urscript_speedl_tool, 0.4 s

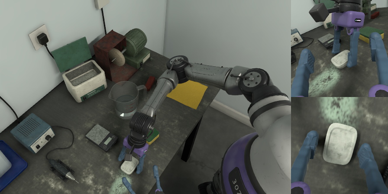R -62 942 393, -22 92 -31, -82 0 58, 74. L -21 865 317, -38 2 93, 93 1 38, 100. Camera 970, 0 79 61, 100 0 0

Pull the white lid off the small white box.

speedl(in_tool([0.000, 0.001, 0.005, 0.00, 0.00, 0.00]), a=5) # right
rq_move(125) # right
speedl(in_tool([0.000, 0.000, 0.000, 0.00, 0.00, 0.00]), a=5) # left
rq_move(0) # left
